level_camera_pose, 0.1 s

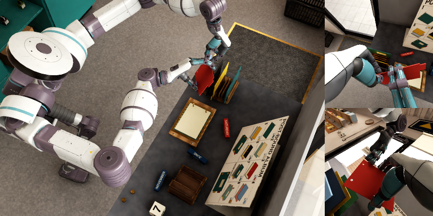R 166 1274 871, 87 47 -11, 48 -81 33, 110, tips 21 -13 152, 30 118 155, 6 118 154. L 195 1247 946, -44 83 -34, -85 -51 -14, 0, tips 22 -44 152, 24 -72 154, 9 -55 79. Base. Camera 2372, -1 87 49, 100 1 0
R541818468587547489548419533110t500500500i500500500m500500500 L549812486456583466415449486000t500500500i500500500m500500500 B500500500

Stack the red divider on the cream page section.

R541819468587549489549420533095t500514503i500491501m500494500 L551808488457584467415450486004t500503501i499496500m500501506
